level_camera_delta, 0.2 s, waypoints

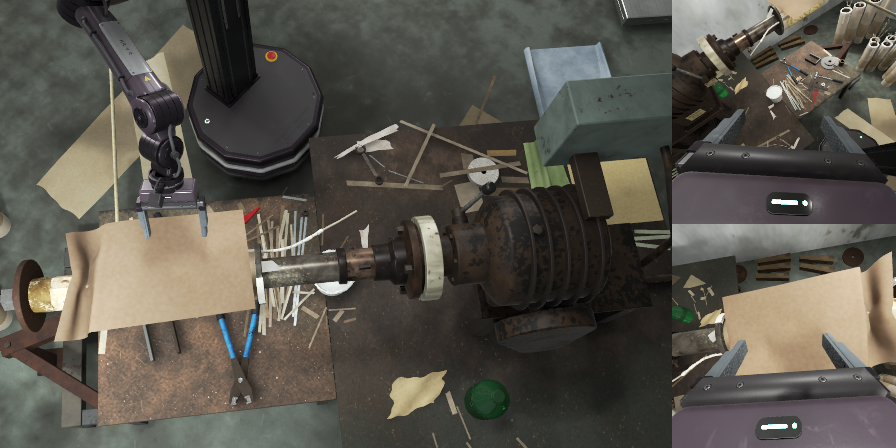R -279 1354 455, 3 85 -53, -100 0 -4, 109. L 146 1308 1069, -25 66 -71, -83 23 51, 110. Camera 2060, 4 94 33, 100 -5 0

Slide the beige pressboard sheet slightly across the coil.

R500498503500500500500 L500500500
